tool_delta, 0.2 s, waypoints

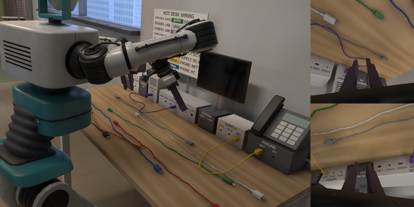R 143 415 1133, 51 86 9, -16 -1 99, 23. L -106 417 1374, 12 86 50, -98 1 22, 23. Base. Camera 1284, 2 34 94, 100 -6 0

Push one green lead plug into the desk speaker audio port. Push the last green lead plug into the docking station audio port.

R494443503509501513500 L537523488486500478500 B500500500
